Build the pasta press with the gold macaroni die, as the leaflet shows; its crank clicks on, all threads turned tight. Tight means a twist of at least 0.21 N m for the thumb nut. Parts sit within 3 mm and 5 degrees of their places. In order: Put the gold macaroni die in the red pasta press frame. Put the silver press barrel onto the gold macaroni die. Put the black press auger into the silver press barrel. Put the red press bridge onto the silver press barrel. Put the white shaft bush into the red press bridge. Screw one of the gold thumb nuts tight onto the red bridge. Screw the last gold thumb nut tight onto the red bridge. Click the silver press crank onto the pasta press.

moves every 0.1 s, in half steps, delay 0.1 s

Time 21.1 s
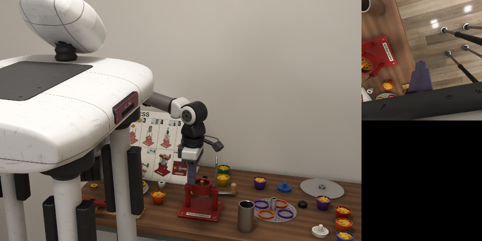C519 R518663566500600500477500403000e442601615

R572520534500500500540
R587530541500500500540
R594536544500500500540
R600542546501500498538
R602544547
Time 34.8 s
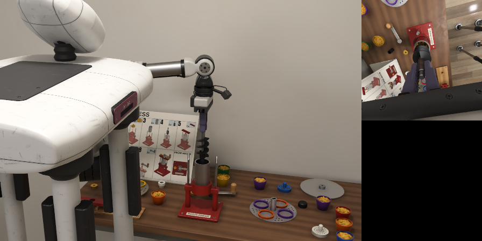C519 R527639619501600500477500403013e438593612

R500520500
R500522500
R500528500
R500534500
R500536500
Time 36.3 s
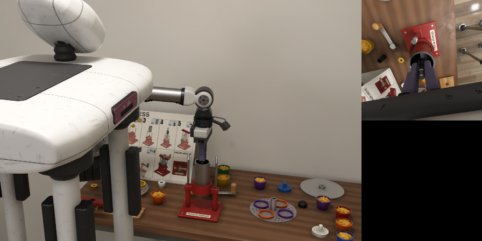C519 R527667619501600500477500403013e437605617

hold
R500502500499500502513
hold
hold
hold
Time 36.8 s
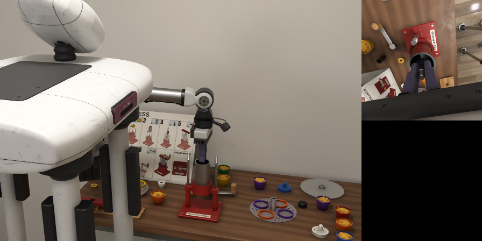C519 R528667619500600500477500403013e437605617

hold
hold
R500488500
R500470500
R500446500501500498528
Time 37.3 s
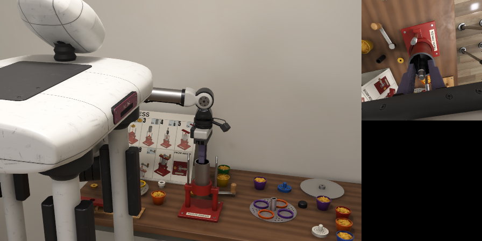C519 R527667618500600500477500403026e437605617

R500424500
R487422501
R465440500
R436470502
R407498503499500502500
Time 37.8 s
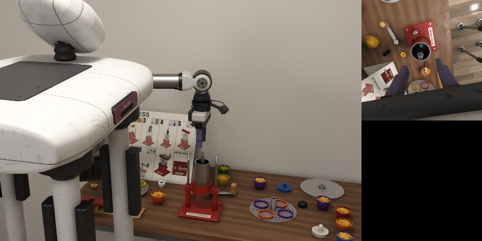C519 R524650618501600500477501403054e434598614

R387518503
R378528503
R378532503
R378534503
R378536503
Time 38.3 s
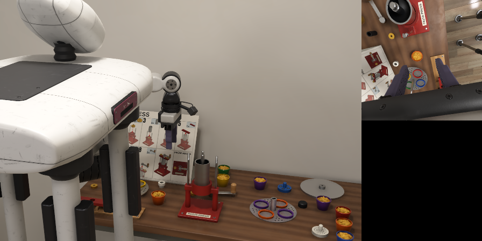C519 R496654619501600500477501403054e406600607

R378538503
R381542502
R383546503
R385550504
R385556504
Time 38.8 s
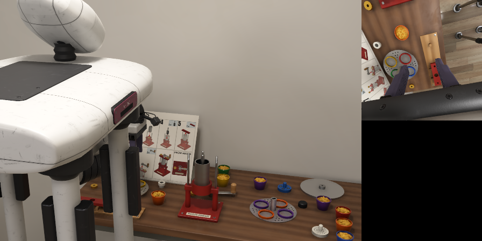C519 R464665620501600500477500403054e378609591

R389562503
R394570501
R403580501
R413590503
R430594504
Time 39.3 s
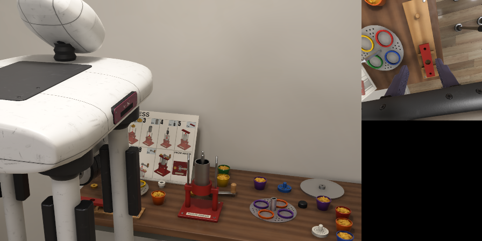C519 R435682621500600500477500403054e361621570

R451594502
R471582500
R487560501e497536492
R496534500
R500514500
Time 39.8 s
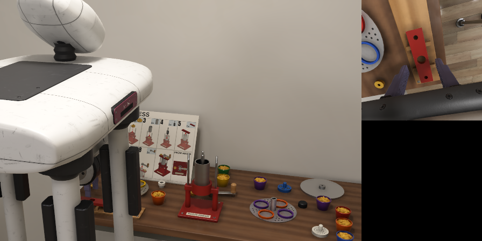C519 R424704621500600500477500403054e357632562

hold
hold
R500514500
R500530500
R502536501
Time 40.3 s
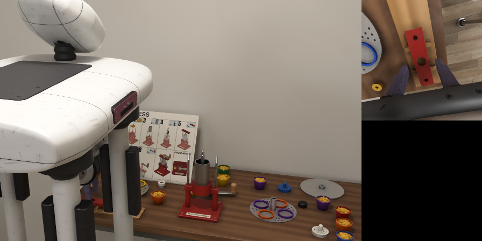C519 R423707621500600500477500403054e357634562

R502530501500500500460
R500518500500500500460
R498508499500500500460
R500502500
R500500500500500500460
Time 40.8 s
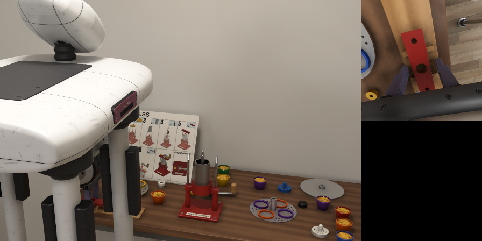C519 R424714621500600500477500403051e358637562

R500500500500500500463
R500500500
hold
hold
R500480500
R502458501
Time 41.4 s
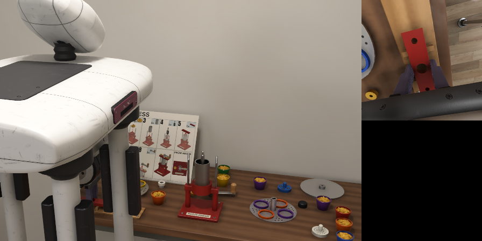C519 R424714621500600500477500403033e358637562

R506428501
R513404499e498458504
R529390498
R547390499
R564396498
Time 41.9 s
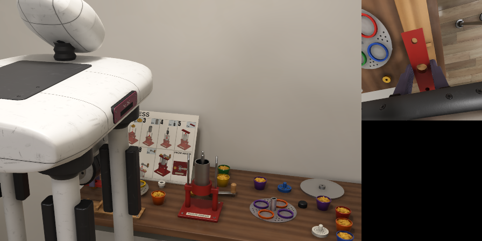C519 R428691621500600500477500403033e358627564

R580406498
R592418499
R601428499
R608438498
R613446497
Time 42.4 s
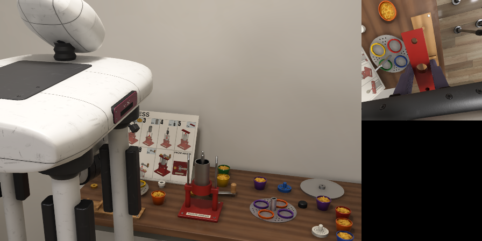C519 R451668621500600500477500403033e368614580

R617454497
R620460496
R620466496
R621468499
R622472497
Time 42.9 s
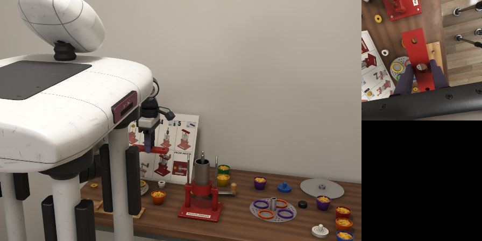C519 R482657620500600500477500403033e391604600

R622474497
R623478498
R622480497
R613490497
R597500497
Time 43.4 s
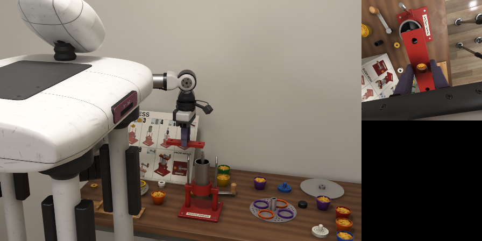C519 R515651619500600500477499403033e422598612

R568512500
R537520501
R514516502
hold
hold
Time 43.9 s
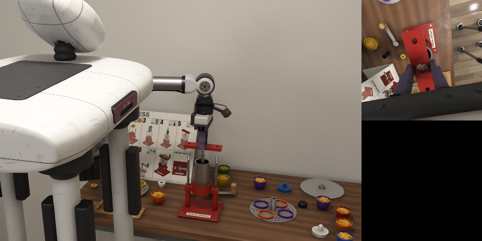C519 R528655619500600500477500403033e438599615

hold
R498516499
R498532499
R498536499
R497530501
R497528501
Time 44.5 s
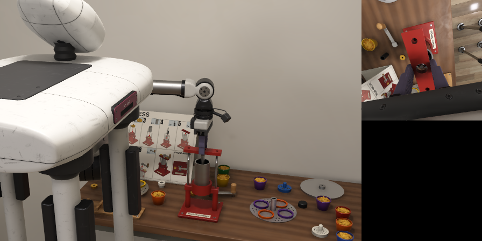C519 R527660618500600500477500403033e437601615

R497528501
R497530501
R497528501
R496516500
hold
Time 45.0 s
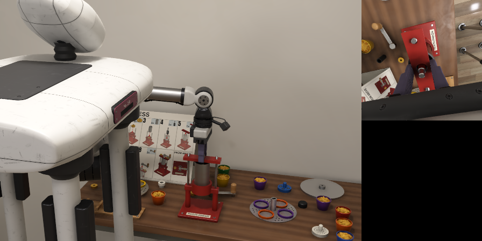C519 R527667619500600500477500403033e437605616

hold
R497502501500500500513
hold
hold
hold
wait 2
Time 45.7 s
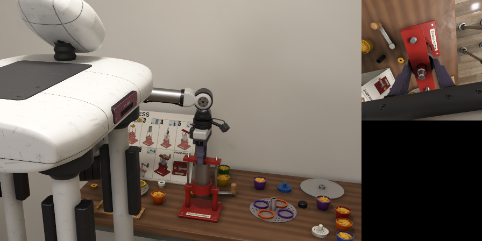C519 R527668619500600500476500403046e436605617

R501490498
R500470500
R497446503500500500504
R491426509
R481430522
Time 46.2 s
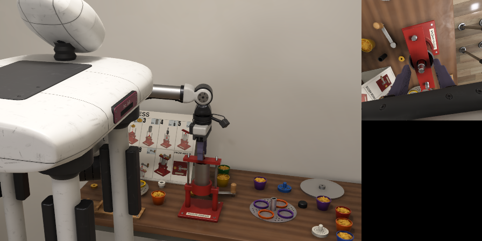C519 R527662619501600500476500403046e436602616

R466454542
R449490561
R436524575
R431550581
R431566581
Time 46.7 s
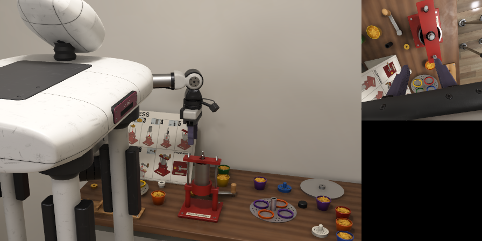C519 R516654631501600500476500403050e427601614

R435576578
R438582575
R441586570502500501500
R444590567
R449596561
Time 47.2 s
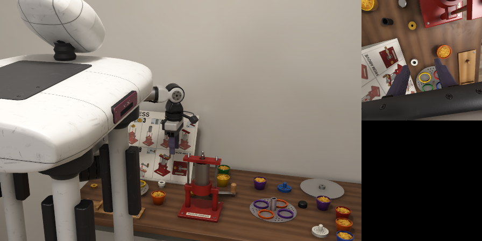C519 R499674651500600500476500403050e417612615

R454602554
R463604543
R475600531
R486584518
R494560508
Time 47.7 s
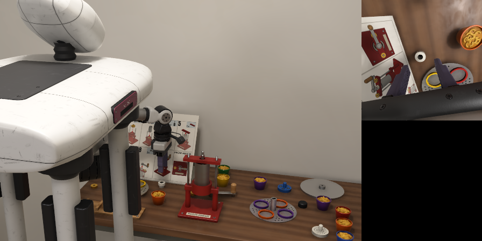C519 R488701664500600500476500403050e414626616

R497534503
R499512502
R500502500
hold
hold
R500514500
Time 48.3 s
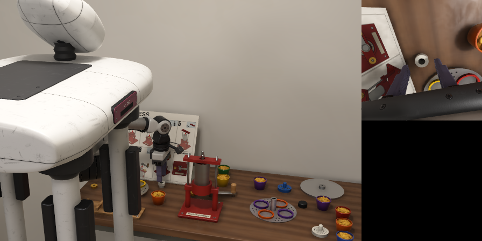C519 R487709665500600501476501403050e414631616

R501528498
R501534498
R500528500500500500460
R500518500500500500460
R500508500500500500460
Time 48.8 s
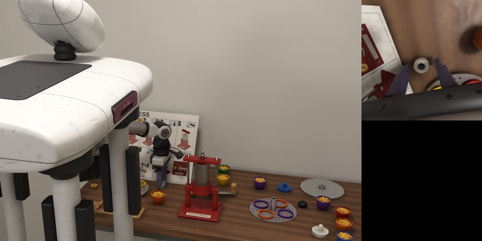C519 R487715665500600500476500403050e415634616

R500502500500500500460
R500500500500500500471
hold
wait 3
R500480500
R503454499
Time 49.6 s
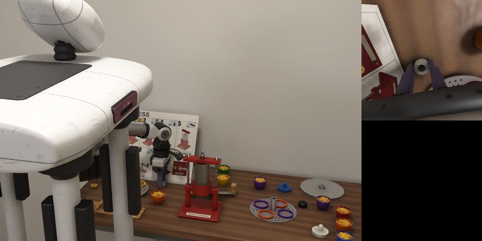C519 R487716665500600500476500403028e415635616

R507424494
R514402484
R525390469
R537388457e505448498
R546394446
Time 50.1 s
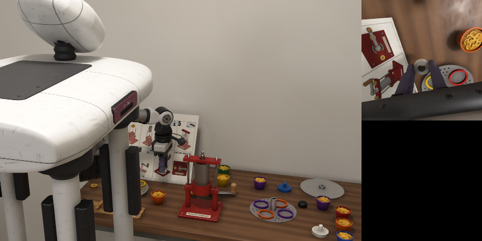C519 R490696662500600501477501403028e414623615

R552400438
R559406432
R563412427
R566418424
R566420424
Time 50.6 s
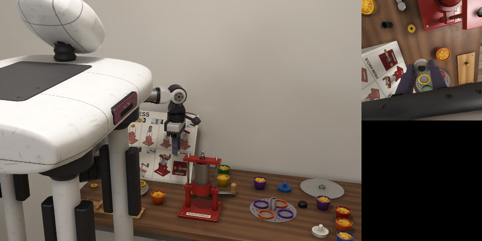C519 R505670645500600501476501403028e419610615

R568424421
R568430421
R563446427
R554464437
R537488457
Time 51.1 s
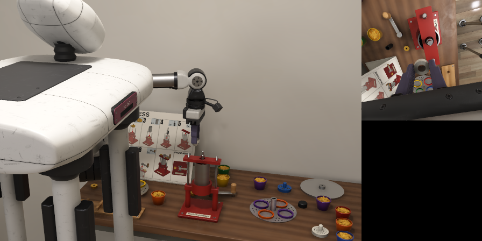C519 R522651625500600501477501403028e433599614

R519508476
R509514491
hold
hold
hold
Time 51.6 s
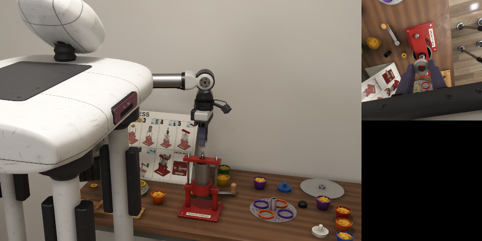C519 R528651619500600500476500403028e438598614

R500512500
R500524500
R500526500
R498522499500498500500
R498524499
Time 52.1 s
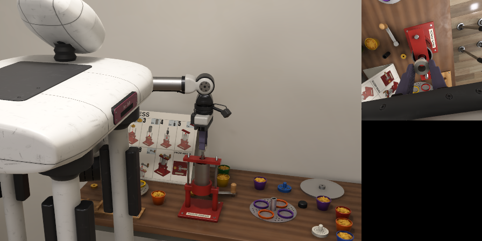C519 R528655619500600500477500403028e437600615

R500528500
R499530502
R497530501
R497528501
R498524499
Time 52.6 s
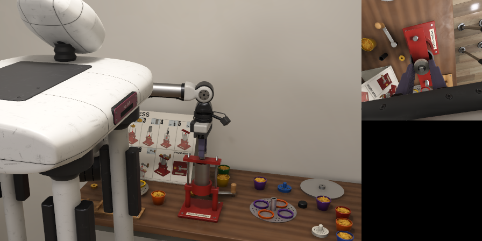C519 R527663619500600500477500403028e437603616

R500514500
R500506500
hold
hold
R500502500500500500511
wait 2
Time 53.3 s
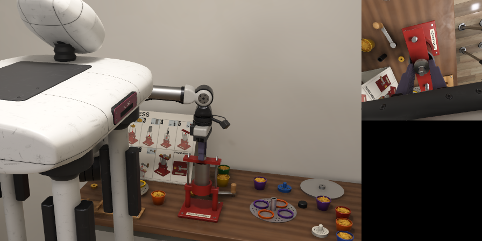C519 R527665619500600500477500403028e437604616

hold
hold
hold
R500488500
R500470500
R499450506500490500508
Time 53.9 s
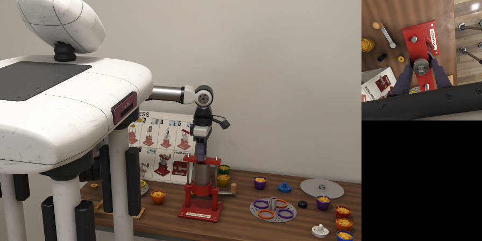C519 R527664619500600500477500403039e437604616

R498434514500470500500
R493442532500454500500
R487470553500450500500
R484510576500444500500
R483544589500434500500
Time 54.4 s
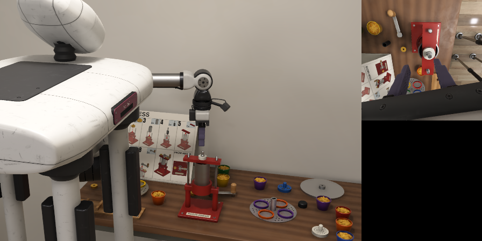C519 R526652625500600500505500400047e436597614

R482574586500428500500
R484596570500424500500
R488612552500424500500
R493620536500424500500
R496622524502424501500
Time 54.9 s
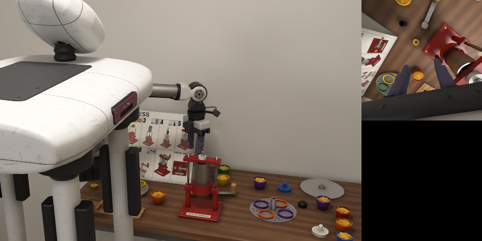C519 R521672645500600500565500424047e436605616

R497622516502422501500
R497618512500426500500
R499608506500434500500
R501586503502450501500
R500558500503470499500
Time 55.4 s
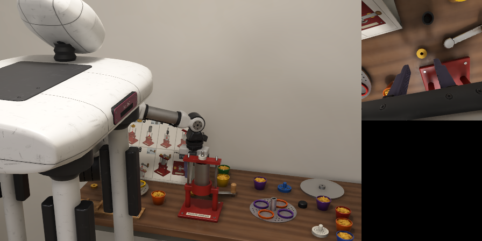C519 R521703649499600499598500480047e440619619

R500532500501488498500
R498514499
R500502500500500500500
hold
hold
hold
